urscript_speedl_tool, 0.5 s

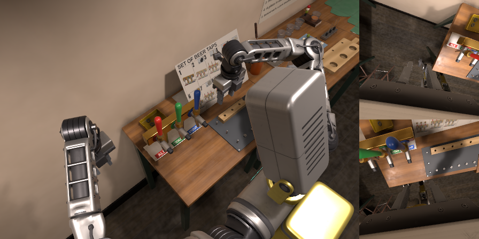R 154 714 591, 0 100 0, 76 0 65, 50. L -255 700 311, 0 100 0, 72 0 70, 34. Base. Camera 1052, -2 82 57, 100 3 0

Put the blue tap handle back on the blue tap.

halt
